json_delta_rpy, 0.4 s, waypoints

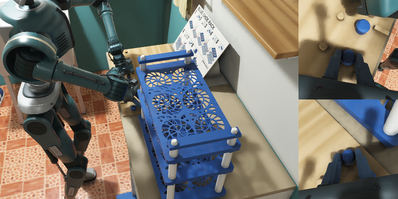R 439 -27 27, 62 -25 -74, -38 -93 0, 27. L 371 105 26, 23 -52 -82, -92 -40 0, 27. Base. Camera 390 -1112 1086, 5 73 -69, 100 -8 -1

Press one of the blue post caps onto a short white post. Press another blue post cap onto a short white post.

{"right": {"position": {"x": 6.7, "y": -0.4, "z": 148.7}, "rotation": {"roll": 0.2, "pitch": 0.0, "yaw": -1.1}, "grip": 0.00}, "left": {"position": {"x": -0.1, "y": 0.0, "z": 0.3}, "grip": 0.00}, "base": {"forward": -0.2, "left": 0.1, "turn_left": 0.0}}
